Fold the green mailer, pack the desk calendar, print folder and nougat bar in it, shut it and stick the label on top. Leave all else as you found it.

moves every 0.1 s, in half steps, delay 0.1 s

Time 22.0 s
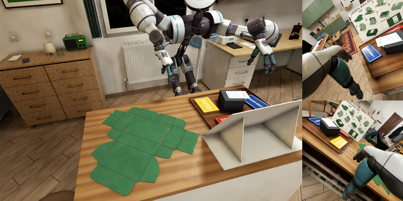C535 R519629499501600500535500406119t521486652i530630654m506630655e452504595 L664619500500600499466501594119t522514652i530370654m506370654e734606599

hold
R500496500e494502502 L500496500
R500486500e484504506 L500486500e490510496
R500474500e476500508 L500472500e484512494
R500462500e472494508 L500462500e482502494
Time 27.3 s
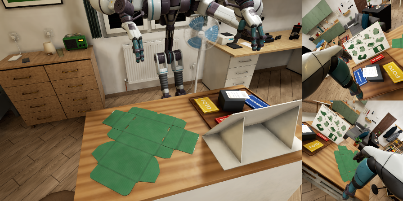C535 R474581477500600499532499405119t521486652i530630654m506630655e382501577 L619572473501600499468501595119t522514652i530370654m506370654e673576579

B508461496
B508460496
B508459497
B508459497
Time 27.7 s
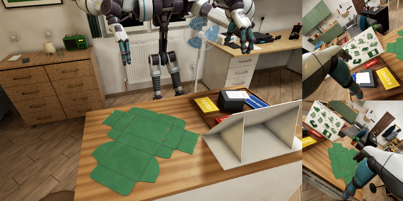C535 R457581469500600499531499405119t521486652i530630654m506630655e367501571 L602572464501600499470501595119t522514652i530370654m506370654e658576569

B509459496
B509458496
B508457496
B508457496
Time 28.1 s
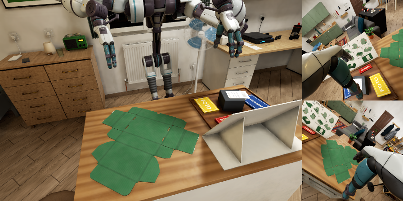C535 R440581461500600499530499404119t521486652i530630654m506630655e351501564 L585572455501600499471501596119t522514652i530370654m506370654e642576559

B508458496
B509458496
B508459496
B508459496
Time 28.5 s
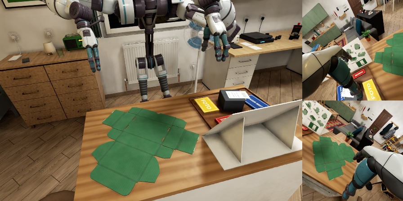C535 R420581452501600499528499404119t521486652i530630654m506630655e330501556 L565572444501600499472501596119t522514652i530370654m506370654e621576546

B508459497
B508460497
B508461497
B508461496
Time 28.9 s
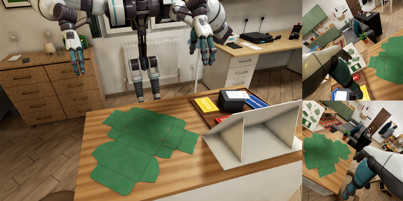C535 R405581446501600499528499404119t521486652i530630654m506630655e318501551 L550572436501600499473501596119t522514652i530370654m506370654e609576539

B508462496
B507463497
B507465497
B507466497
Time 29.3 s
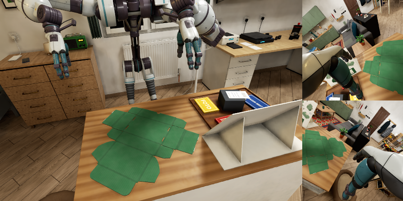C535 R389582439501600500527499404119t521486652i530630654m506630655e303501545 L534572428501600499474501596119t522514652i530370654m506370654e594576530

B507467497
B506469497
B506470497
B505472497
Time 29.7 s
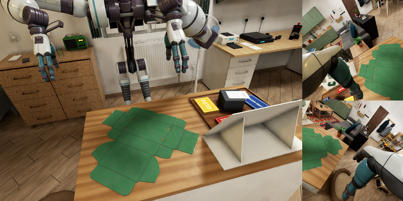C535 R374582433501600500526499403119t521486652i530630654m506630655e287501539 L518572421501600499475501597119t522514652i530370654m506370654e578576521

B505473498
B505475498
B505477498
B504480498
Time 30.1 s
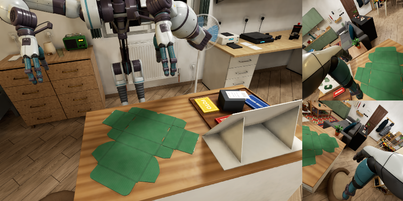C535 R363581429501600499525499403119t521486652i530630654m506630655e277501535 L507572416501600499475501597119t522514652i530370654m506370654e567576516

B504481498
B504483499
B503485499
B502487499
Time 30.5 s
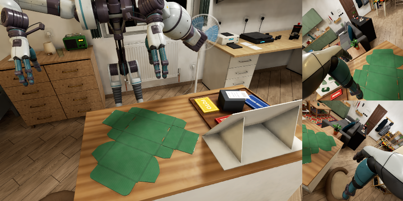C535 R356581426501600499525499403119t521486652i530630654m506630655e270501533 L500572412501600499476501597119t522514652i530370654m506370654e560576512

B502489499
B502492499
B501494499
B501496500
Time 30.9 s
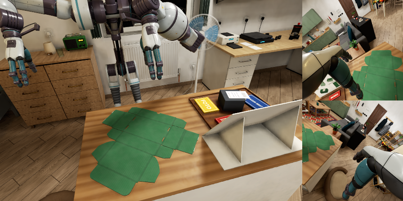C535 R352581425501600499524499403119t521486652i530630654m506630655e267501532 L496572410501600499476501597119t522514652i530370654m506370654e557576510

hold
hold
hold
hold
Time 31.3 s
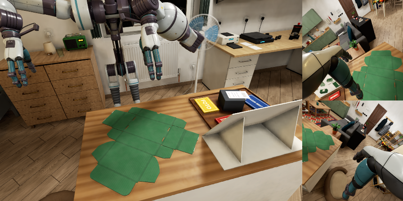C535 R352581424500600499524499403119t521486652i530630654m506630655e266501531 L496572410501600499476501597119t522514652i530370654m506370654e556576510

hold
hold
hold
Li498500500m500515500
Li495500500m500547489
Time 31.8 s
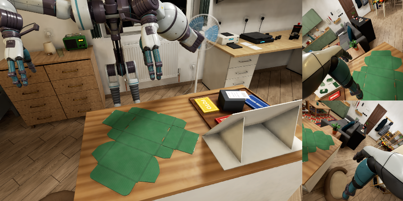C535 R352581424500600499524499403119t521486652i530630654m506630655e266501531 L496572410501600499476501597119t522514652i530370654m506370654e556576510

Li493500499m502567461
Li494500499m503553443
Lm503525454
hold
